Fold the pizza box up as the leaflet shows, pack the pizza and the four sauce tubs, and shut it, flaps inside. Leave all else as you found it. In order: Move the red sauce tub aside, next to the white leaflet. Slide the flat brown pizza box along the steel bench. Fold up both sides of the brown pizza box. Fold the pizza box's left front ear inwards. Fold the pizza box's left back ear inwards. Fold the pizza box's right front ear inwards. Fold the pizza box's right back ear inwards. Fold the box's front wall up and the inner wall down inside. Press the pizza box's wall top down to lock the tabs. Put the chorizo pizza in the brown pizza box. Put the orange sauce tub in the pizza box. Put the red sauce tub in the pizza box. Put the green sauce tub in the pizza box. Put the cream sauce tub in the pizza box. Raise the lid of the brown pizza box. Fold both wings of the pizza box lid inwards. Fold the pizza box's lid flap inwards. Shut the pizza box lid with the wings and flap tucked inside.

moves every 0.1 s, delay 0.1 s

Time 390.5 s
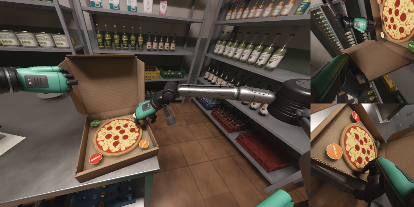C536 R494592342506593535401511488033t515514624i515580625m506544574r490541564l478540558e593531302 L426548340492539592400499492001t515478624i520469616m507455563r490457555l478458551e388570228 E480525

R501474501499500501500r500499501l500499501
R504461506497501503500
R510459514493503506500
R516462522489505508500
R520465528486506511500 Li506525476
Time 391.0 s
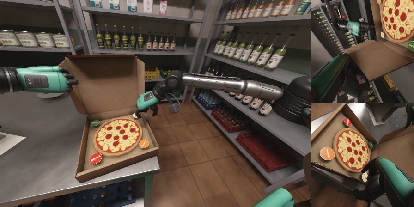C536 R496580344503595531401507489033t515514624i515580625m506544574r490540566l478539560e595529300 L426548340492539592400499492001t515478624i520469616m507455563r490457555l478458551e388570228 E480525

R521464534482507513500
R522460542478508516500e494500504 L500500500
R516454548476510519500
R507452550474511521500
R498454547475511520500
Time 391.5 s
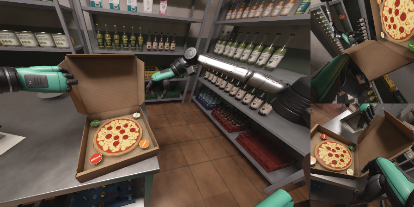C536 R505560361480598500402480504033t515514624i515580625m506544574r490540566l478539560e593530301 L426548340492539592400499492001t515479624i520469616m507455563r490457555l478458551e387570228 E480525

R492459542477509517500
R490465535481508515500e448504521
R492479522488505509500e462505511
hold
R499499501499501500500
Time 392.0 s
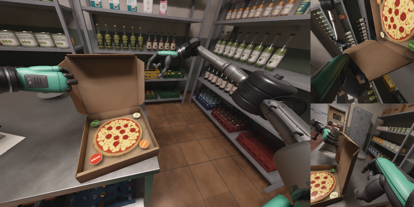C536 R502541378452583472413459528033t515514624i515580625m506544574r490540566l478539560e572531311 L426548340492539592400499492001t515479624i520469617m507455563r490457555l478458551e388570228 E480525

hold
R500500500
R493500498501499500500
R479500494503495499500
R467500489504493499500
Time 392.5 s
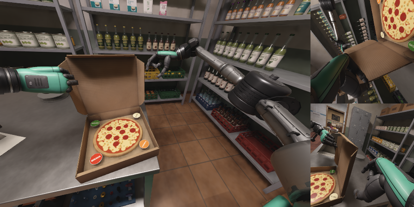C536 R501542378452583472413459529033t515514624i515580625m506544574r490540566l478539560e570531311 L426548340492539592400499492001t515479624i520469616m507455563r490457555l478458551e387570228 E480525

R463500486505492499500
R469500486504494499500
R476499487502495499500
R486499491501498500500
R494500495
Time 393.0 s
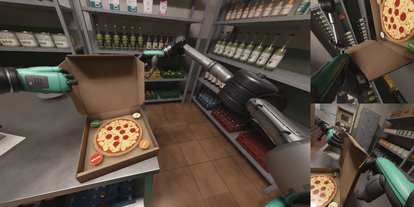C536 R486542373457586472410460516033t515514624i515580625m506544574r490540566l478539560e563531313 L426548340492539592400499492001t515479624i520470616m507455563r490457555l478458551e388570228 E480525

hold
hold
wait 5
Lt503481496i503514489
Lt500501500i500501500
Li500499501
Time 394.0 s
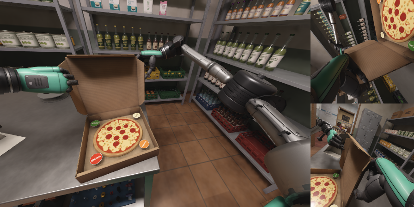C536 R484542371457586472410459515033t515514624i515580625m506544574r490540566l478539560e564532312 L426548340492539592400499492002t515479624i520469617m507455563r490457555l478458551e387570228 E480525

Lt500501499i500499500
R500500500 Lt501500499i500499500
Lt501501500i500498501
Lt501503500i497480504m500501504r500502504l500501503
Lt500507501i496471506m500502507
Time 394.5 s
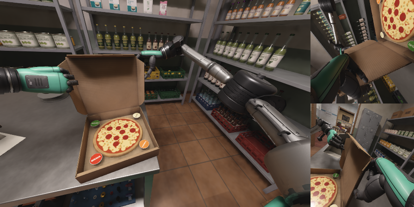C536 R484542372457586472410459515033t515514624i515580625m506544574r490540566l478539560e564532312 L426548340492539592400498492007t515483624i520466618m507455563r490457556l478458551e387570228 E480525

Lt500510501i496464506m500502507r500502507l501502506
Lt500510501i498470504m500502504r500500504l500501503
Lt500505500m500500502r500500504l500500503
Lt500500499i500491500m499499504l500500502
Lt500497500r500500502
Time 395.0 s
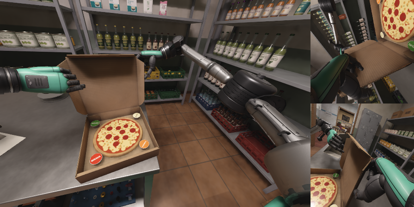C536 R484542372457586472410459516033t515514624i515580625m506544574r490540566l478539560e564532312 L426548340492539592400498492039t515494625i515422625m507458571r490459563l478460557e387570228 E480525

Lt500496500r500500502
Lt500495500l501500501
Ri499500500 Lt500495500r500501501
L500496492
L500491480499500499500l500501501
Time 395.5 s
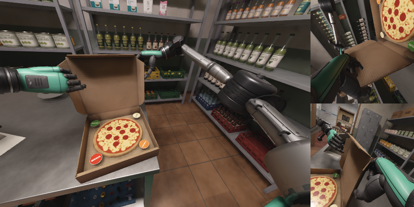C536 R484542372457586472410459515033t515514624i515580625m506544574r490540566l478539560e564532312 L426548340492539592400498492034t515488624i515420625m506457574r490459566l479460559e387570228 E480525

L495488472497499496500
L487489471493497492500
Ri501500500 L478491476488496488500
L471493481485495485500
L467495488481493482500
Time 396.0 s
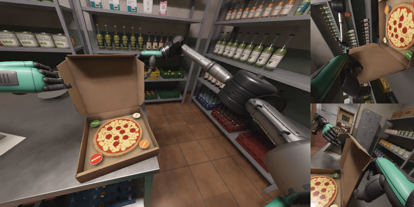C536 R484542372456586472410459515033t515513624i515580625m506544574r490540566l478539560e564532313 L420544327494550586401509488033t515487624i515420625m506457574r490460566l479461560e383568220 E480525

L464496493477491477500
L468495500474490474500
L474496507473490473500
L483497514472490473500
L490497520472489473500e506484532
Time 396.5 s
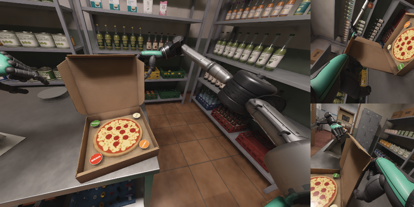C536 R484542372457586472410459516033t515513624i515580625m506544574r490540566l478539560e564532312 L405543326510581558415538463033t515487624i515420625m506457574r490460566l479461560e382562224 E480525

Ri500500501 L495497523472489473500e508483533
L497498526473489473500
L498499527473489473500
L499500527473489473500
L499501521478491479500
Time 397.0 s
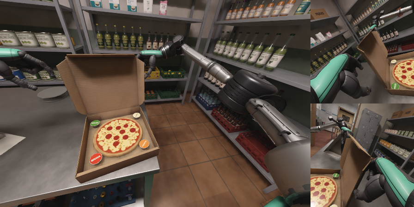C536 R484542371457586472410459515033t515513624i515581626m506544574r490540566l478539560e564532312 L404542336545587521446545429033t515487624i515420625m506457574r490460566l479461560e387554241 E480525

L500501511
Ri500499499 L499500502497498498500
L500499499
hold
L503500501
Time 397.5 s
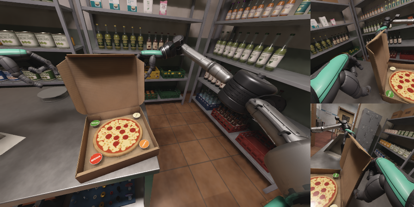C536 R484542371457586472410459515033t515513624i515579625m506544574r490540566l478539560e564532312 L405542340556582511457540419033t515487624i515420625m506457574r490460566l479461560e391550248 E480525

R502500500498503500500i500501500 L516500507
R504500500496506501500 L531500513
R506500501494508501500 L538499513
R505500501494508501500 L534499508
R499500498 L524499504
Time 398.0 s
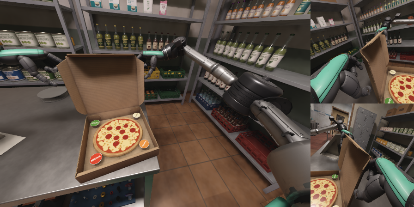C536 R485542372453583470412460525033t514514624i515581625m506544574r490540566l478539560e567533312 L416543344555583511456540419033t515487624i515420625m506457574r490460566l479461560e393552250 E480525

R493500495499502500500 L515500503
R489499494 L510500504
R488500495 L511500504i499500500e501499502
R487500495 L512500505e501499502
R487501495t501506500i500496500 L512500504i500501500
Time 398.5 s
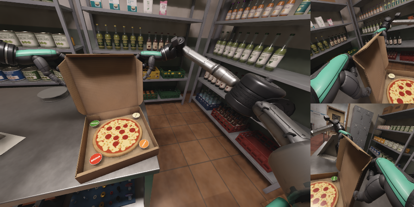C536 R482542370452583470413460529037t514510624i515581625m506544574r490540566l478539560e569533311 L423543346555583511456540419036t514490624i515420625m506457574r490460566l479461560e395553251 E480525

R487500494t502510500i501491500m500500498r500500498l501501498 L512500504t502492500i501506500m500500499r500500499l500500499
R489500493t503512499i501491499m500500497r500500497 L511501503t502489500i501507500m501500497r500500497l500499498
R495501487504500501500t503511500i501495500m500500497r500500497l501500497 L512502495503500502500l501500498
R500502480508499502500i500499500m500500497r500500497l500500497 L513503486506501504500t501494500i499495500m500499502r500500501l501500501
R503503475510498502500t502509500i500502500m500500497r500500497 L514503479508501505500t501493500m500500503l500500502
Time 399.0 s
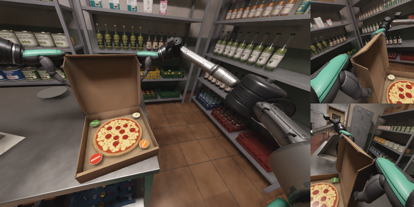C536 R479542367452584473413459528033t514509624i516572625m506543570r490540563l479539557e570534311 L427543346554583512456540420035t514492624i516426625m507457570r490460563l479461558e395553251 E480525

R504504474509498502500t502508500i500503500l500501498 L514504479509501505500t501492500m500499504
R504505475509498502500t502507500i500504500r500501499 L512506479508502504500t502490500i500498500m500499504
R504507476508498502500t501505500i499506500m500500507r500500505l500499504 L510508480508503504500t502488500
R504508476507497503500t502506500m500500509l500499505 L510509481507503503500t503487500m500500501
R504510476505496503500m500501509e520505490 L510510481506503501500t502487500m500500499
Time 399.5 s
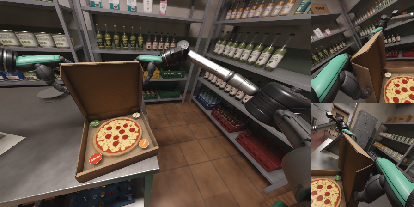C536 R483544357450586485414453519036t513509624i515578625m506543570r490540563l479539557e584537307 L432545336547585522449547428039t514492624i515420625m506456576r490460566l478461560e389561241 E480525

R505513475504494504500t503508500 L510513479506505500500t502486500m500500498
R506514475504494504500t504509501m500501502 L511514478506506500500t502487499
R504511482t505509501m500500499 L509511485t503487499
Rt505509501m500500498
R498502498t506510500
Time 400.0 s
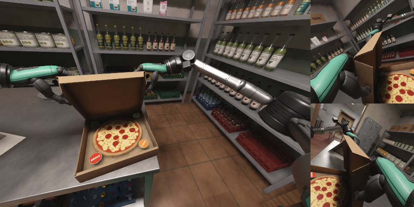C536 R486549347448584487415449509036t512510624i515580625m506544576r490540566l478539560e593541302 L436550327547584526444551435034t514487624i515420625m506456574r490460566l478461560e387567232 E480525

Lt503489500
Rt507510500
R498501498500499501500
Rt507510500
Rt507509499 L502501501
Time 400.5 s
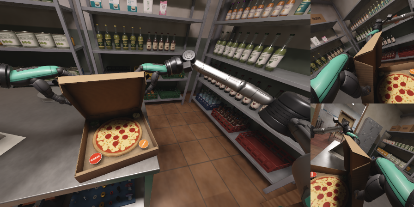C536 R486549347448584487415449508034t513512625i515580625m506544575r490540566l478539560e594541301 L436550327547584525444551435033t515486625i515420625m506456574r490460566l478461560e387567232 E480525

R497501498t507509499 Lt503490499
Rt508509499
hold
hold
Lt503491499
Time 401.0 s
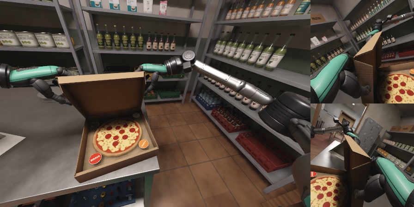C536 R486549347448584487415449508033t515513624i515580625m506544575r490540566l478539560e594541301 L436550326547584525444551435032t515486624i515420625m506456574r490460566l478461560e387567231 E480525

hold
R499506492500499501500 L504507495501502499500
R502515484500496501500 L507516488502505499500t503492500e498508487
R505523478501494501500 L509524482502506500500
R505525478501494501500 L510527482502507500500
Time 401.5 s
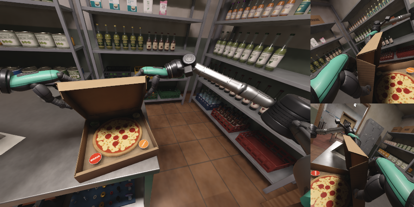C536 R487552344448584486415448505032t517514624i515580625m506544575r490540566l478539560e595542300 L438553323548584525441552438033t517486624i515420625m506456574r490460566l478461560e387568229 E480525

R505527480500495501500 L508528483501506499500t500493500
R504528482499495500500t503507500 L507530485500505499500
R504528485498496500500e506506494 L505529487499504499500
R503526488497497500500t501507500e505504495 L505527489498504499500t499493499
R503525491497497500500 L503527492498503498500t499493499
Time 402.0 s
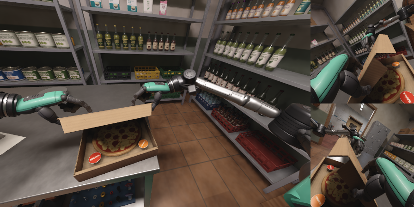C536 R490566335449584482414448499032t519514624i515580625m506544575r490540566l478539560e600546296 L441567315550584520436552443032t517486625i515420625m506456574r490460566l478461560e386574220 E480525

R503526492497497500500t500507500 L502528493498503497500t499494499
R502525494496498501500t499506500 L501526495498502497500
R501523496496499501500t499506500 L501524496498501497500t499495500
R500516497497499501500t499506500 L501517498t499495500
Lt499496500
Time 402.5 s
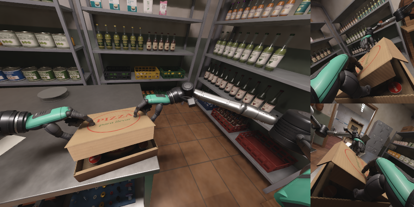C536 R492577332450583475415448499033t517514625i515580625m506544575r490540566l478539560e601550295 L441579311554583516437552443032t515485624i515420625m506456574r490460566l478461560e388578215 E480525

R499502499t499507500 L501502501500501499500
Rt500507499
hold
hold
R503490507t501501500i501505501 L491497492t501497500i501498500
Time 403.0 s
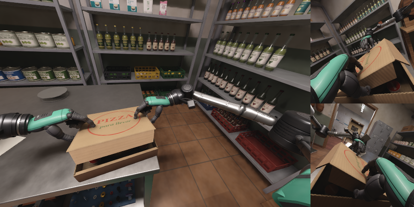C536 R492579332450583475415448499033t515514624i515580625m506544575r490540566l478539560e601551294 L441580311555582515436553444033t514486624i515420625m506456574r490460566l478461560e389579215 E480525

R507481515500501500500t501494500i501513500 L482494483i500498500
R502476521500505495500t500486500i500517500 L482493474503501499500t501499500i500499500
R492481521499510488500t500481500i500515500 L489494470505501499500t501503500
R480488519498515483500i500508500e484479515 L497495467507502498500t500504500e496493463
R473495517498519480500i500502500 L503495465507503498500e499494462
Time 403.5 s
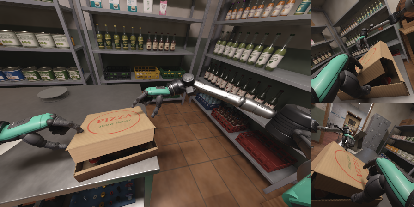C536 R492571340456587477410457507059t515497625i515600625m506544575r490540566l478539560e599547297 L436577301556581518437556447033t515485624i515418625m506456574r490460566l478461560e386577205 E480525

R467500515498521477500t500498500 L508495459509504497500t500502500
R463501515498523475500 L515496454511504497500
R460503515498524474500 L527497452512504497500
R458504517499526472500 L540498458512505497500i501502500
R456506518499527471500 L552500479509504498500
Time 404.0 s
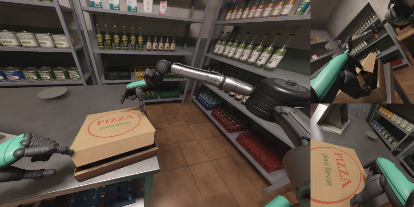C536 R475571348486598483410495543063t515493625i515600625m506544575r490540566l478539560e582534307 L444574281561574529437567462036t515488624i515418625m506456574r490460566l478461560e391578183 E480525

R457508518499526472500 L559502501505502499500
R464516513499522476500e423482501 L561503517e488501530
R474523507499517482500e439492496 L557503520500501499500e488502540
R487518502500510489500e465499496 L538502514e493503530
hold
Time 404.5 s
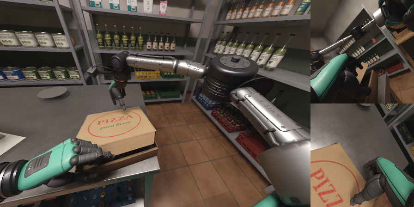C536 R459578354518596478437528572063t515494625i515600625m506544575r490540566l478539560e546523311 L472576282563571531437571468035t515488624i516419625m506456574r490460566l478461560e393583188 E480525

L503500501
hold
R499500499
hold
hold
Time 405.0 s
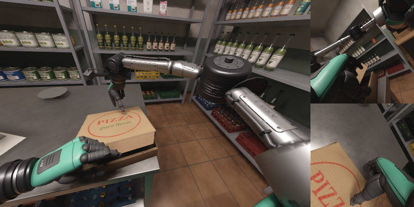C536 R459579354519596478438529573063t515494625i515600625m506544575r490540566l478539560e543523311 L474576283564571531437571468035t515488624i516419625m506456574r490460566l478461560e392583191 E480525

R499501500 L500501501
hold
hold
hold
R501504498 L498498504
R501509496 L497498508
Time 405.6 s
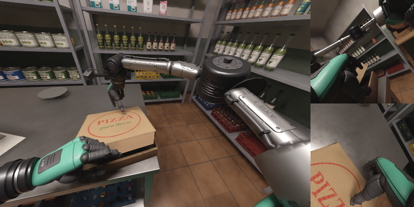C536 R458579354519596478438529573063t515494625i515600625m506544575r490540566l478539560e542523311 L474576283564571531437571468035t515488624i516419625m506456574r490460566l478461560e392584191 E480525

R501512495 L496497510
R501512495 L496498511
R501511495 L496497510
R501511495 L496498510
Rt500501500 L496501510
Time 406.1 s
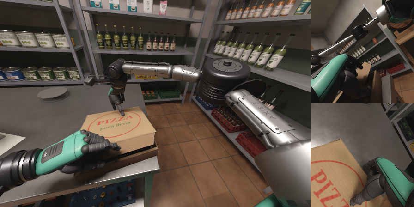C536 R459584352519596478438529573064t515493624i515600625m506544575r490540566l478539560e544525312 L472575288564571531437571468036t515488624i516419625m506456574r490460566l478461560e392585196 E480525

R501507497 L496504510i499500500
L497507510t497499500
Rt502501500 L497507508
R501503500 L498508505t496499500
R501505500 L500509501
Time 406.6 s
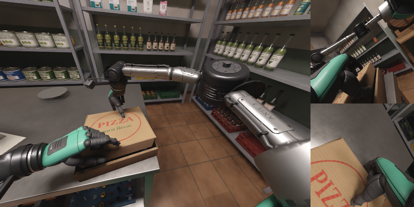C536 R459586351520596478438529573063t514493624i515600625m506544575r490540566l478539560e544526312 L470577293564571531437571468036t517488625i515419625m506456574r490460566l478461560e394587199 E480525

R500506500 L501510499t495500499
R500505500 L501510499
R500504500t502501501 Lt495500499
Rt503502501 L500503500t495500500
hold
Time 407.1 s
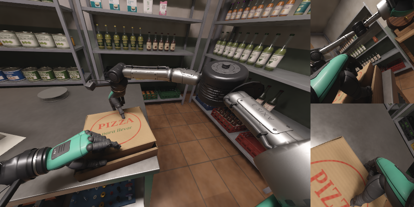C536 R459588351520596478438529573064t514492624i515600625m506544575r490540566l478539560e544527312 L470581292563571531437571468035t516488624i515419625m506456574r490460566l478461560e395588198 E480525

hold
Lt495501500
R500504500t503503501
R501507500 Lt495502500
R501510500
R501512500
R501513500t503505501 L497497497
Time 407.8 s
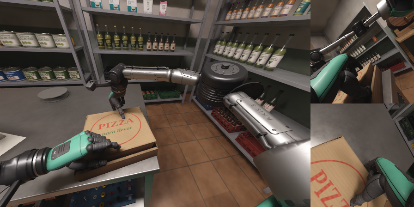C536 R459588351520595478438530573065t515492624i515600625m506544575r490540566l478539560e543527312 L470581292563571531437571468035t515487624i515419625m506456574r490460566l478461560e395588198 E480525

R501514499 L492489489t495503500
R501514499t503507501 L488483483
R501510500 L488480479t499500500
R501510499t502508502e503500500 L491485482500500500500t503499500
Rt502510503 L496492491t504499500
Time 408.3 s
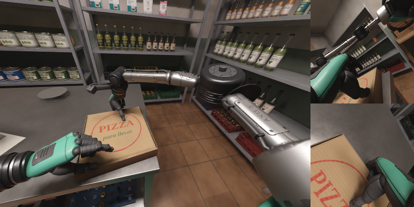C536 R459591351520595477438530572067t515490623i515600625m506544575r490540566l478539560e543529312 L466576286563571532437571468037t511490624i515419625m506456574r490460566l478461560e392584192 E480525

Rt502511503
hold
Rt502511503 L500500501
R501507500t502512503m500499500 L498499500
R500499501t502513503 L492495496
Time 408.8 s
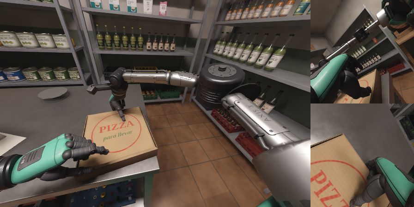C536 R459592351520595478438530573067t515490624i515600625m506544574r490540566l478539560e543528312 L465574284563571532437571468036t515489624i515419625m506456574r490460566l478461560e392583189 E480525

R499489503t502513503 L486491492e497493489
R501480504t502513502 L482488490e498492486
R505475503 L481487489e500494487
R511475499t499495499m500501500 L481487488
R516479496t498490498 L482488488
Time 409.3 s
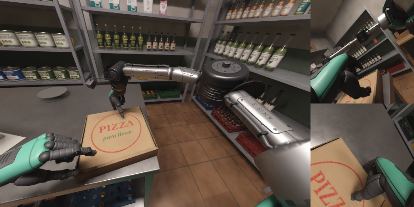C536 R460585352519596478438529573052t517504626i515600625m506543574r490540566l478539560e544525312 L459569280563571532437571468036t515489624i515419625m506456574r490460566l478461560e392580184 E480525

R518481496 L482488489
R520482496 L481488489
R525480494 L481488489
R531477491e532487496 L482488489
R539472489e540485493 L482487489
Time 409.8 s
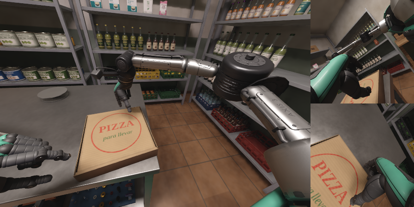C536 R469575350519596479438529573063t515494624i515600625m506544574r490540566l478539560e555521311 L449563274563571532437571468036t515489624i515419625m506456574r490460566l478461560e394580179 E480525

R545468487e545487489 L482487489
R549465486499500500500e548489486 L482487489
R547469486e541492486 L483490489
R530477492e527494489 L489492493
R512491496e509498496
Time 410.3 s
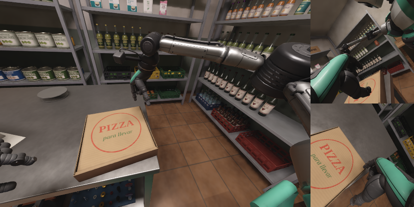C536 R490560343518596479438528573063t515494624i515600625m506544574r490540566l478539560e576515305 L440557269563571532437571468036t515489624i515419625m506456574r490460566l478461560e396581177 E480525

L499500500
R499500501
hold
hold
hold
